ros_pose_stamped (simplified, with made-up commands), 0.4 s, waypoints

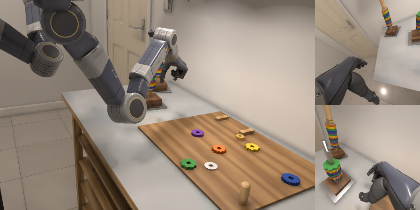R 578 -319 163, 16 33 -93, 89 -45 0, 39, tips 15 10 124, 15 83 126, 7 44 74, -10 40 66, -21 40 59. L 489 163 240, 0 0 -100, -100 0 0, 96, tips 15 12 123, 21 -106 124, 4 -106 125, -13 -107 122, -28 -104 102. Base. Camera -504 -727 501, 86 36 -37, 40 -91 5
right_pose: {position: {x: 0.5775, y: -0.3185, z: 0.1629}, orientation: {x: -0.837, y: -0.514, z: -0.159, w: 0.099}}
right_gripper: {position: 0.0389}
right_thumb: {thumb_x: 0.0150, thumb_y: 0.0097, thumb_z: 0.1244}
right_index: {index_x: 0.0149, index_y: 0.0832, index_z: 0.1255}
right_middle: {middle_x: 0.0066, middle_y: 0.0440, middle_z: 0.0736}
right_ring: {ring_x: -0.0098, ring_y: 0.0402, ring_z: 0.0661}
right_little: {little_x: -0.0211, little_y: 0.0395, little_z: 0.0591}
left_pose: {position: {x: 0.4890, y: 0.1628, z: 0.2398}, orientation: {x: 0.707, y: -0.707, z: -0.002, w: 0.000}}
left_gripper: {position: 0.0960}
left_thumb: {thumb_x: 0.0151, thumb_y: 0.0120, thumb_z: 0.1231}
left_index: {index_x: 0.0211, index_y: -0.1057, index_z: 0.1242}
left_middle: {middle_x: 0.0040, middle_y: -0.1062, middle_z: 0.1253}
left_ring: {ring_x: -0.0125, ring_y: -0.1069, ring_z: 0.1215}
left_little: {little_x: -0.0281, little_y: -0.1044, little_z: 0.1022}
base: {forward: 0.0000, left: 0.0000, turn_left: 0.000}

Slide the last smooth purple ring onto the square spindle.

right_pose: {position: {x: 0.4904, y: -0.4367, z: 0.0898}, orientation: {x: -0.870, y: -0.457, z: -0.164, w: 0.087}}
right_gripper: {position: 0.0392}
right_thumb: {thumb_x: 0.0147, thumb_y: 0.0098, thumb_z: 0.1244}
right_index: {index_x: 0.0150, index_y: 0.0834, index_z: 0.1256}
right_middle: {middle_x: 0.0066, middle_y: 0.0439, middle_z: 0.0733}
right_little: {little_x: -0.0208, little_y: 0.0396, little_z: 0.0592}
left_pose: {position: {x: 0.4890, y: 0.1629, z: 0.2398}, orientation: {x: 0.707, y: -0.707, z: -0.001, w: 0.000}}
base: {forward: -0.0002, left: -0.0001, turn_left: 0.000}
